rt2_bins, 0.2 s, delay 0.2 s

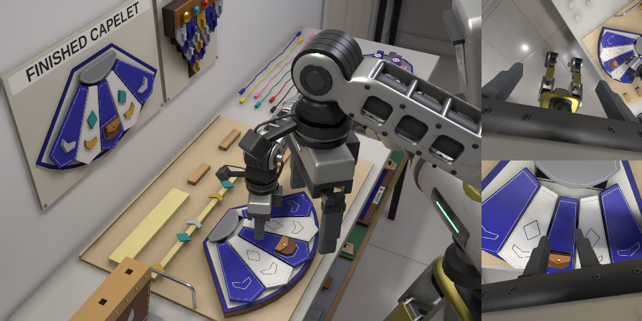R 366 -266 902, 0 0 -100, -31 -95 0, 37. L 393 95 1299, 0 0 -100, 0 -100 0, 110. Base. Camera 587 583 1800, -16 -76 -63, -98 21 0

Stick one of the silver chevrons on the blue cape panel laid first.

0 159 108 127 128 127 195 144 128 128 128 128 128 128 0 128 128 128
